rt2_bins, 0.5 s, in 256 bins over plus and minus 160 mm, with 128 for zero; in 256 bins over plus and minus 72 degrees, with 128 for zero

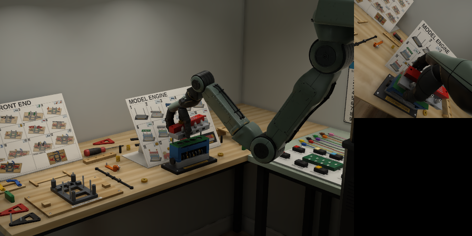R 677 121 980, 4 -8 -100, 100 2 3, 73, tips 20 10 149, 31 102 150, 8 102 150, -13 49 81. Base. Camera -873 1420 1648, 74 -61 -29, -64 -77 0

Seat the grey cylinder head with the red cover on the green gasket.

0 128 123 135 128 128 128 94 128 128 128 128 128 128 128 128 128 128 128 127 128 128 128
